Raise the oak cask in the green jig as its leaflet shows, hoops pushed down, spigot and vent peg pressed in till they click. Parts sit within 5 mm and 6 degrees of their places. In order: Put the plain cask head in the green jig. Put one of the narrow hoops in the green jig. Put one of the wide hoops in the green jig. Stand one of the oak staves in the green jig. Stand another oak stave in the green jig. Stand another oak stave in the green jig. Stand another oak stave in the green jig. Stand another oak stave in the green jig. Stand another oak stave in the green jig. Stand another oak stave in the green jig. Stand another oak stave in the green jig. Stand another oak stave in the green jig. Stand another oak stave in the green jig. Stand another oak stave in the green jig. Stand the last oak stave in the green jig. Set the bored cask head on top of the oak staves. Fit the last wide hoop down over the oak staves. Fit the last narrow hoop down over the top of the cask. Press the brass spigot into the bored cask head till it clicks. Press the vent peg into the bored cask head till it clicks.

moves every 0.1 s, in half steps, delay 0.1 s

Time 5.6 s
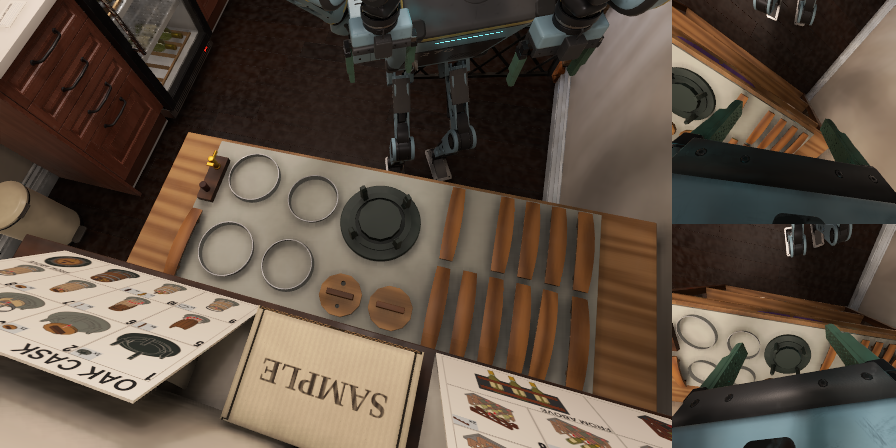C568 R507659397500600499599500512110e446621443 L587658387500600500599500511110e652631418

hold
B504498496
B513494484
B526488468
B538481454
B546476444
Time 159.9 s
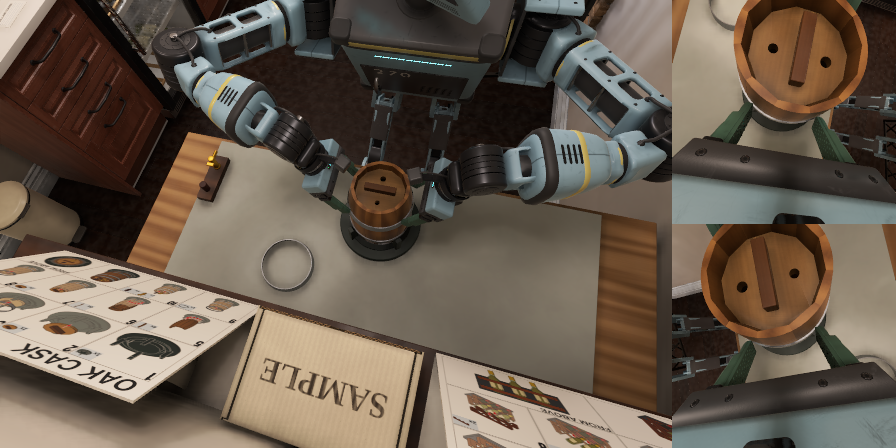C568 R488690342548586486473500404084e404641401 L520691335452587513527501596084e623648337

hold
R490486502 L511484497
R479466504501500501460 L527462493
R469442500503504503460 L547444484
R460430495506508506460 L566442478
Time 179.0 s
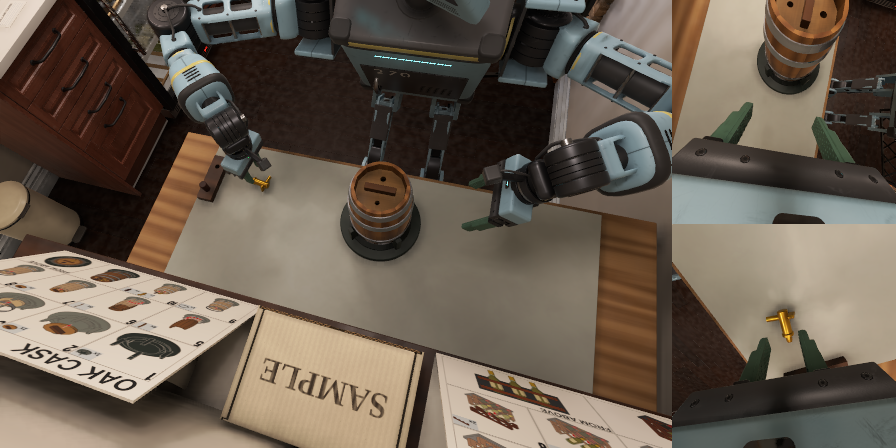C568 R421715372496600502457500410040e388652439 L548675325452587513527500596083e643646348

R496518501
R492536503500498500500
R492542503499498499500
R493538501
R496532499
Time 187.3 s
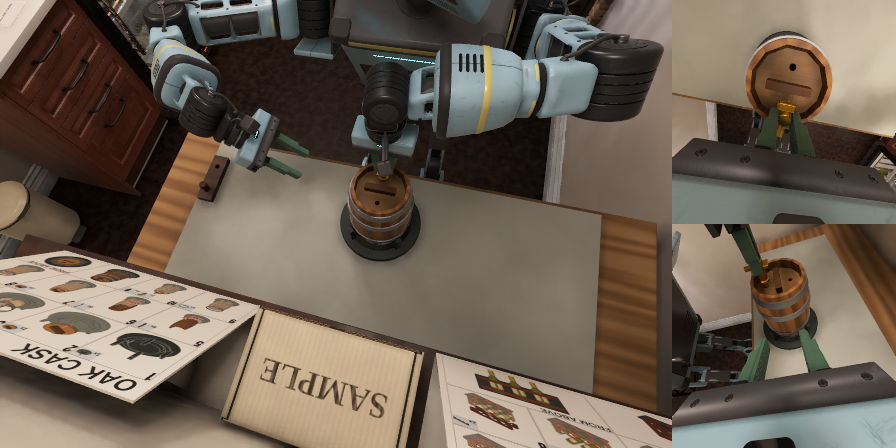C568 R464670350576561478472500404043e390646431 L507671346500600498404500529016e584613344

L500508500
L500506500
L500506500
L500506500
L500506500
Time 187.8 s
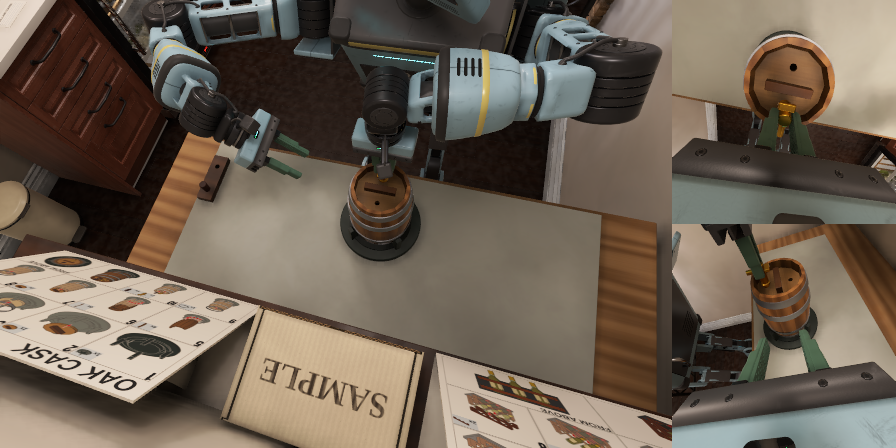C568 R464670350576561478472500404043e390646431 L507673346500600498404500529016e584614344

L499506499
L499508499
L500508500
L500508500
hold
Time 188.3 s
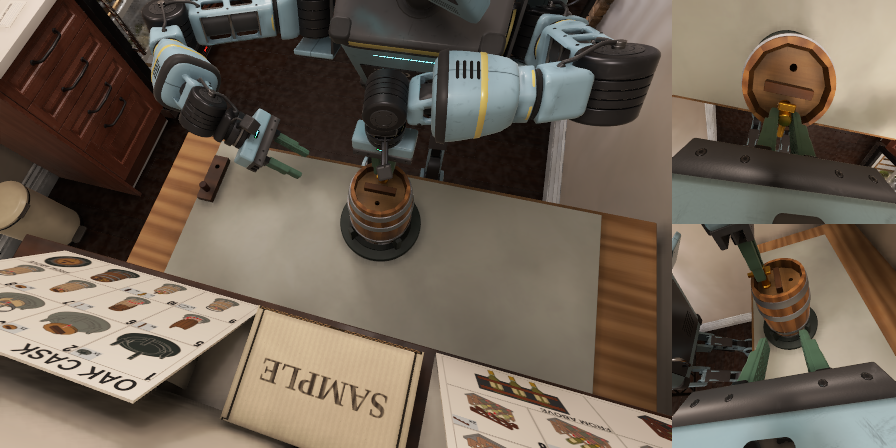C568 R464669350576561478472500404043e390646431 L507674346499600498404500529016e584614343

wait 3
L499506501
L501506501
L503506500
L503506497
L500506497
hold
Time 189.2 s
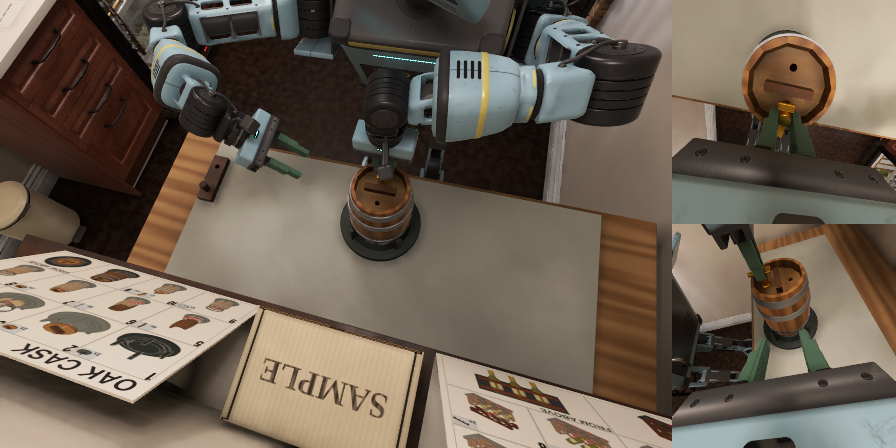C568 R464669350576561478472500404043e390646431 L507674346499600498404500529016e584614343

hold
L499508496
L497508497
L497506500
L496506501
L499506501
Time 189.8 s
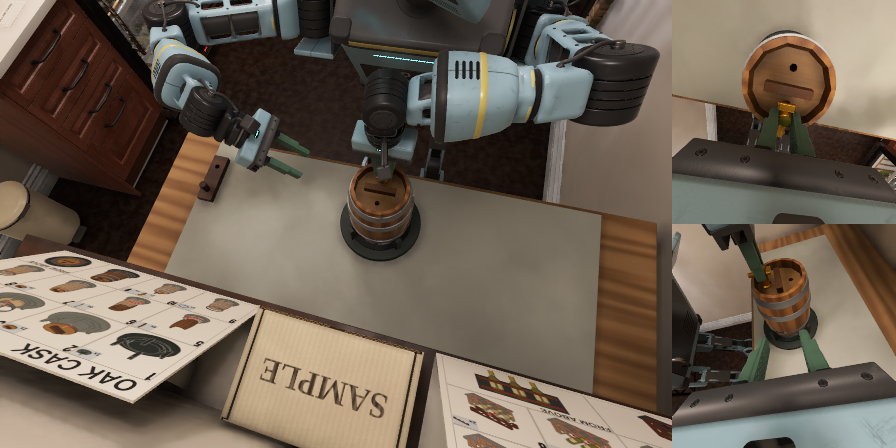C568 R464669350576561478472500404043e390646431 L507674346500600498404500529016e583614343

L500506503
L499506504
L501506504
L503506503
L504506501
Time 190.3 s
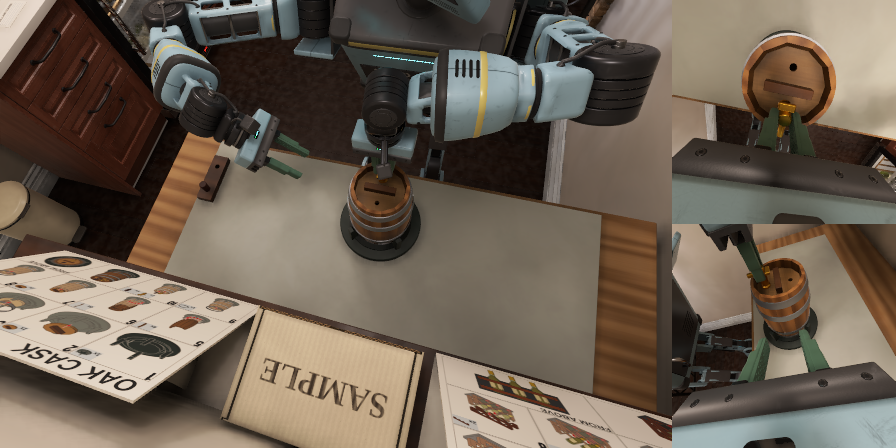C568 R464670350576561478472500404043e390646431 L507674347499600498404500529016e584614343

hold
L506508500
L506506497
L504506496
L503508494
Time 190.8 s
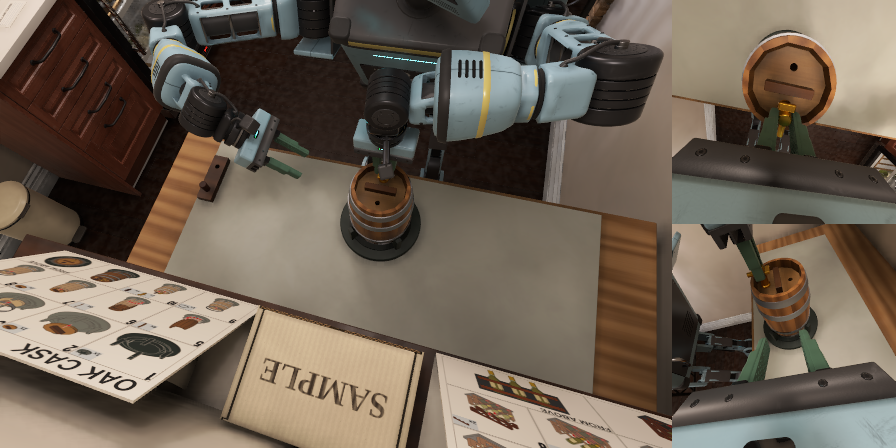C568 R464669350576561478472500404043e390646431 L507674347499600498404499529016e584614343

L503508494
L501506493
L500506494
L497508494
hold
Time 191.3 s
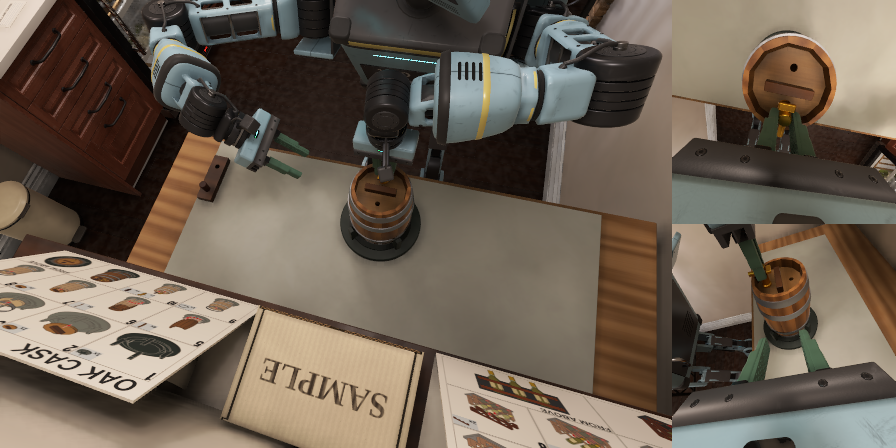C568 R464669350576561478472500404043e390646431 L507674346499600498404500529016e584615343

L497506497
L496506496
L494506497
L494506500
L496506501
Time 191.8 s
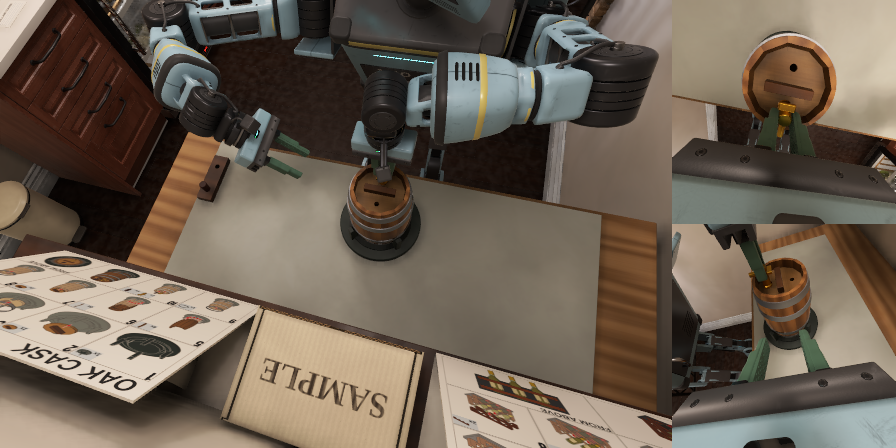C568 R464669350576561478472500404043e390646431 L506674346500600498404501529016e583615343

L494506503
L496506504
L496506504
L497506506
L499506504
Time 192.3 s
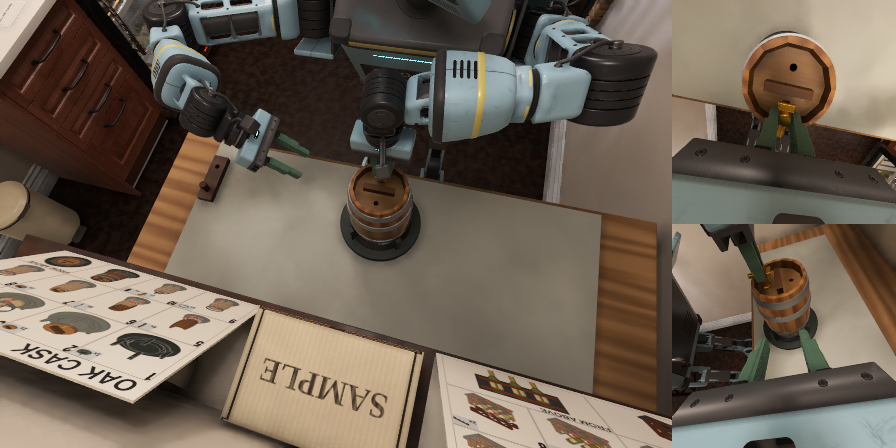C568 R464669350576561478472500404043e390646431 L506674346500600498404501529016e583614344

L500506506
hold
L503506506
L504506504
hold
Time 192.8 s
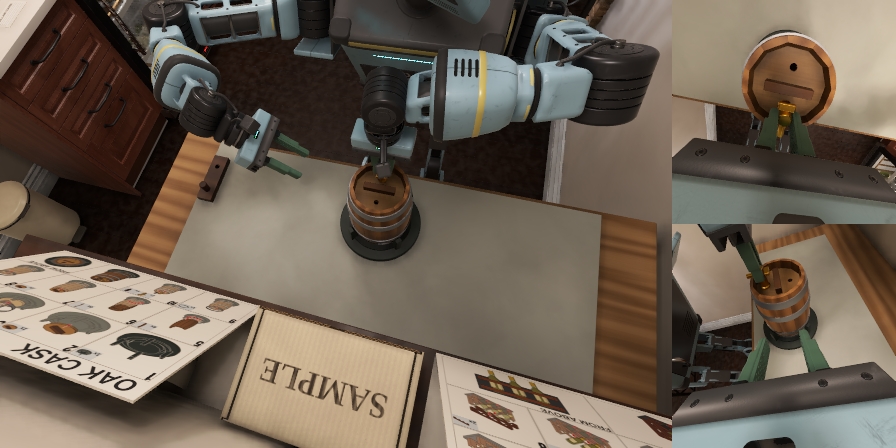C568 R464669350576561478472500404043e390646431 L506674347499600497404500529016e583614344

L504506501
L506506503
L504508501
L506508500
L507506499
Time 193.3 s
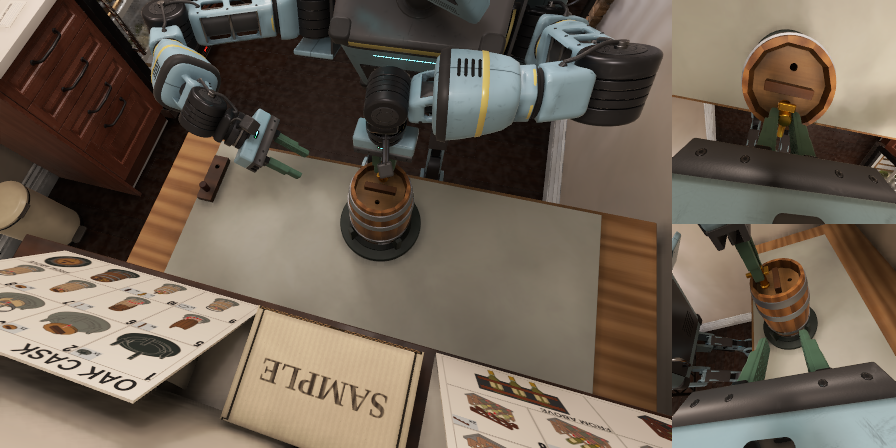C568 R464669350576561478472500404043e390646431 L507674347499600498404500529016e584614343

L506506497
L506508497
L504508496
L506506494
L504506493
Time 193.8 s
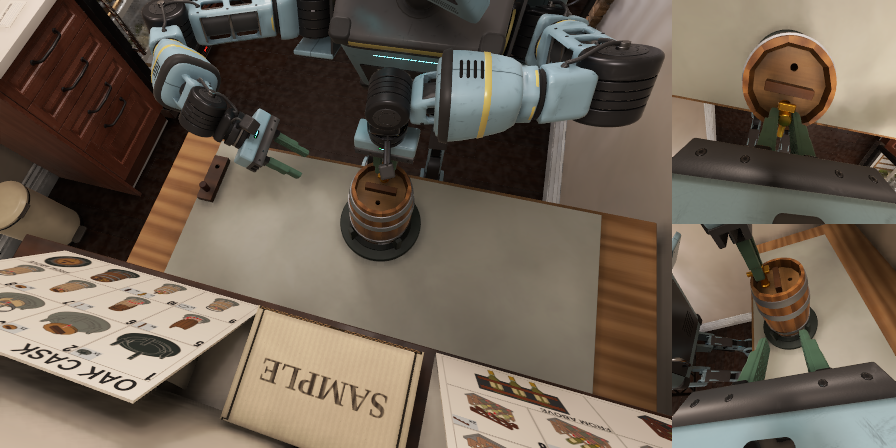C568 R464669350576561478472500404043e390646431 L507674347499600498404499529016e585615343

L503508494
L501508493
hold
L500506494
L499506493
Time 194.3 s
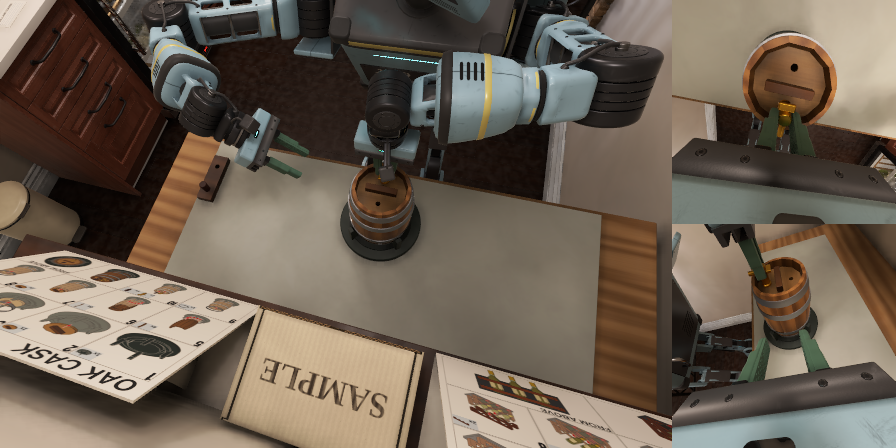C568 R464669350576561478472499404043e390646431 L507674346499600498404500529016e585615343

hold
L499508496
L496508496
L496506496
L496506499
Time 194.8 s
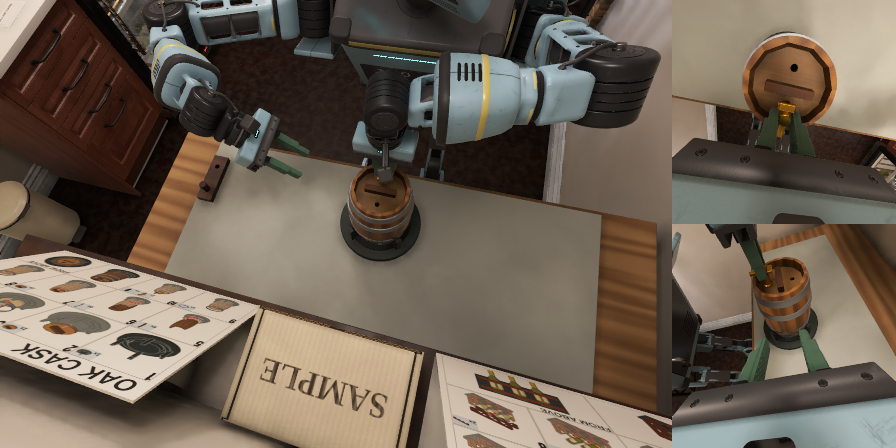C568 R464669350576561478472499404043e390646431 L507674345500600498404500529016e584615343

L496506499
L494506497
L494506500
hold
L496506501
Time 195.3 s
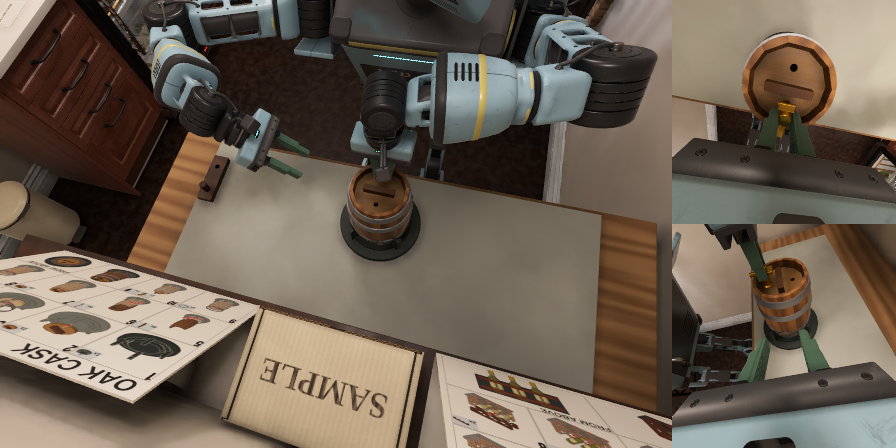C568 R464669350576561478472500404043e390646431 L506674346500600498404500529016e583615343

L496506501
L496506504
hold
L496506504
L499506504
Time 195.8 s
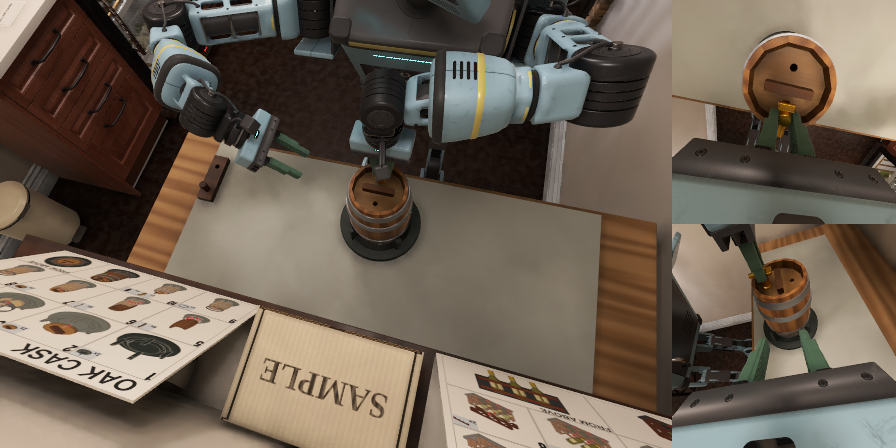C568 R464669350576561478472500404043e390646431 L506674346500600498404501529016e582615343

L499506504
L499506504
L499506504
L500506506
L500506506
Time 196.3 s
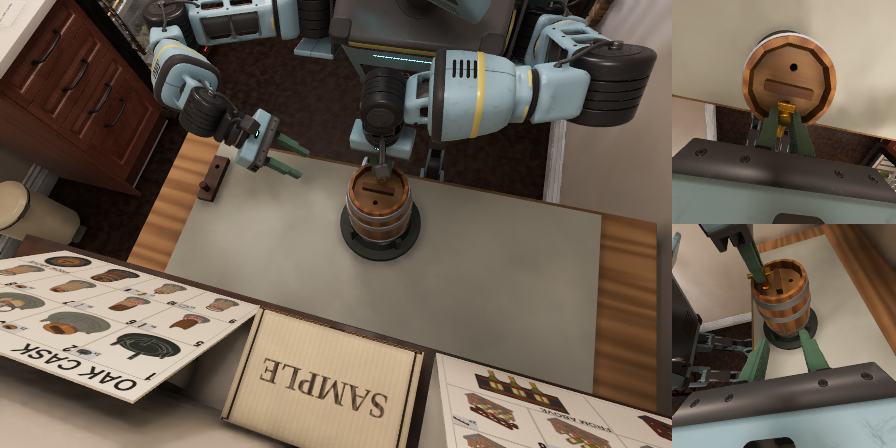C568 R464669350576561478472500404043e390646431 L506674347500600497404500529016e582614343

L503506506
hold
hold
L503506503
L504506504
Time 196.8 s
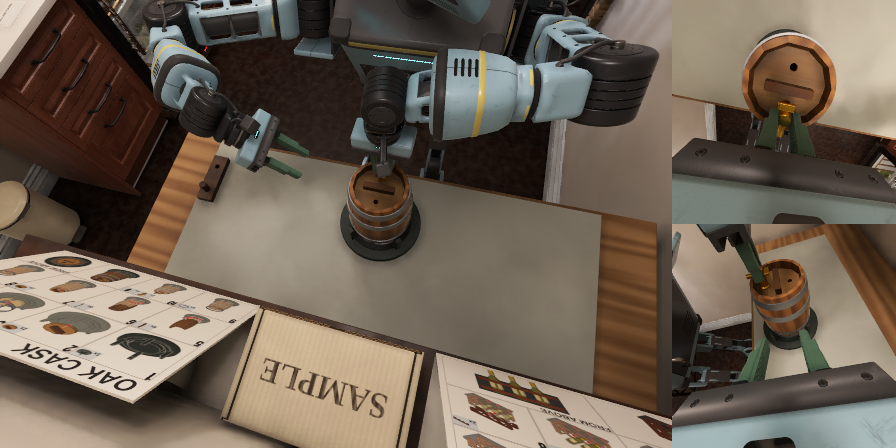C568 R464669350576561478472500404043e390646431 L506674347499600497404500529016e583614343

L506508503
hold
L504506501
L504506501
L506506500
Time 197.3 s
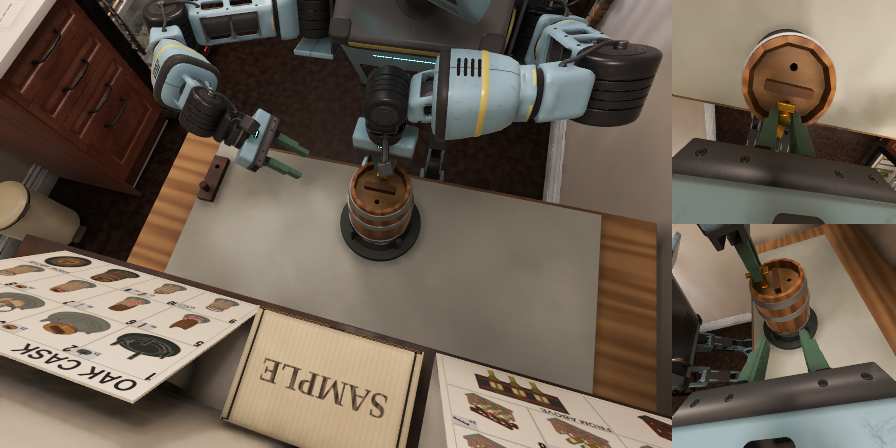C568 R464670350576561478472500404043e390646431 L507674347499600497404500529016e584614343

L506508500
L506508500
L507508499
L507506499
L506508497
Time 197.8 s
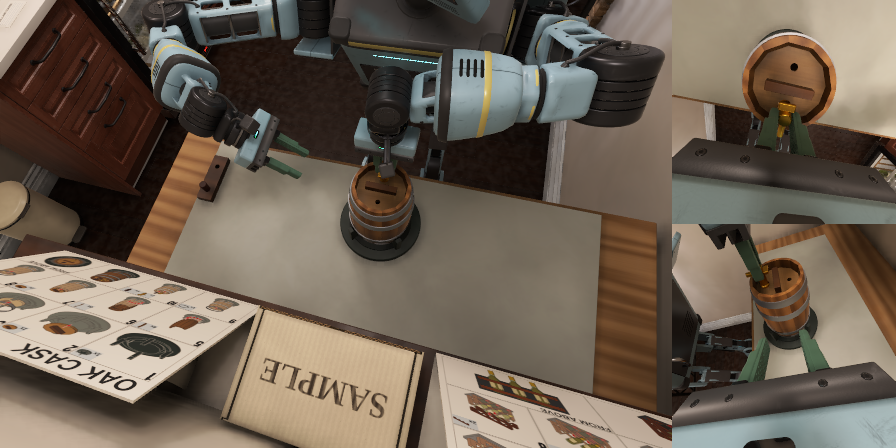C568 R464669350576561478472500404043e390646431 L507674347499600498404499529016e585614343

L507508496
L506506494
hold
L503508494
L503508494
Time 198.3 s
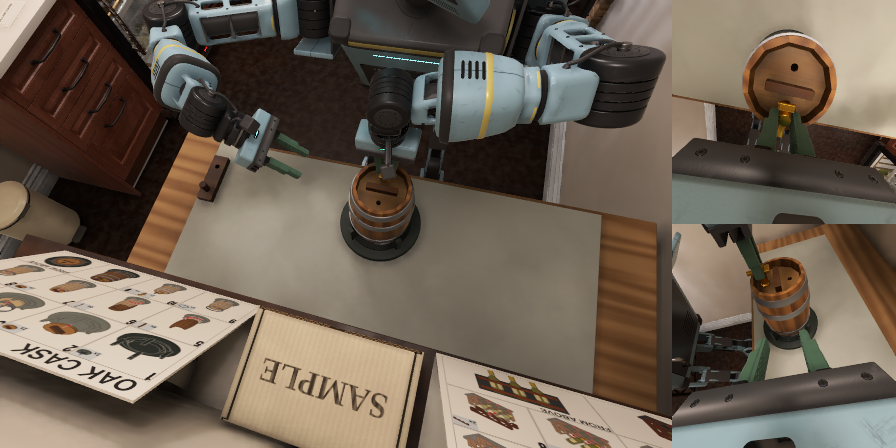C568 R464669350576561478472500404043e390646431 L508674346499600498404499529016e585615343

L501508493
L501506493
hold
L501508493
hold
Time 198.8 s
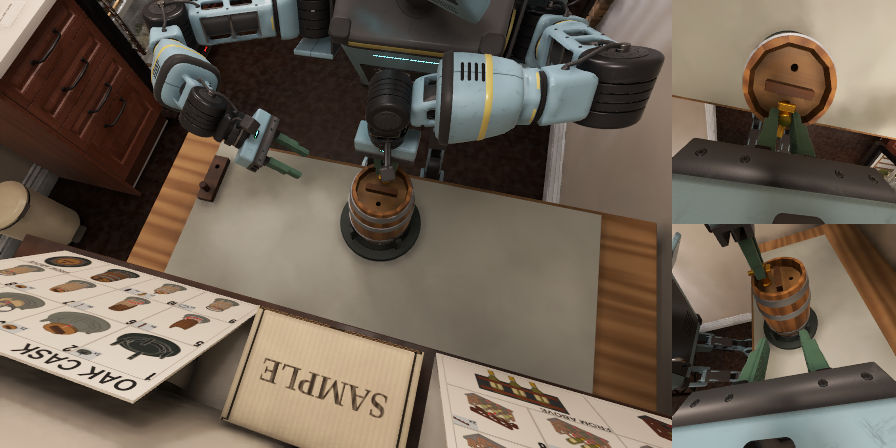C568 R464669350576561478472500404043e390646431 L508674346499600498404500529016e585615343

L500506494
L497506494
hold
L500508494
L497508494
L496506496
